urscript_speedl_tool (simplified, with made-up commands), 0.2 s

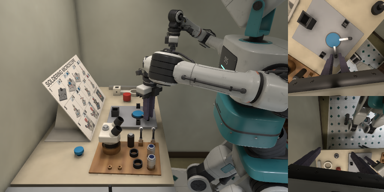R 162 316 1059, 0 100 0, -15 0 -99, 128. L 36 491 803, -1 100 0, 68 0 73, 22. Base. Camera 535, 1 43 90, 100 -3 0

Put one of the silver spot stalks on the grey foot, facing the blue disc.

right: speedl(in_tool([0.000, 0.000, 0.000, 0.00, 0.00, 0.00]), a=5)
right: rq_move(0)
left: speedl(in_tool([0.000, 0.000, 0.000, 0.00, 0.00, 0.00]), a=5)
left: rq_move(210)
set_base([0.000, 0.000, 0.00])
